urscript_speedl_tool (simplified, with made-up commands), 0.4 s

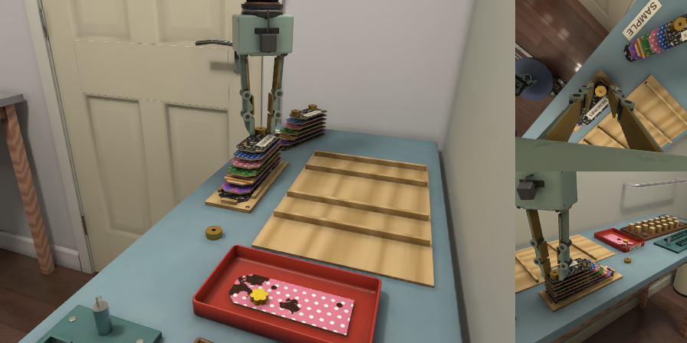R 10 276 902, 0 100 0, 97 0 24, 37. Camera 1302, 0 41 91, 100 -1 0

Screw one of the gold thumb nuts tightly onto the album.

speedl(in_tool([0.000, 0.000, 0.000, -0.01, 0.00, -1.51]), a=5)
rq_move(201)
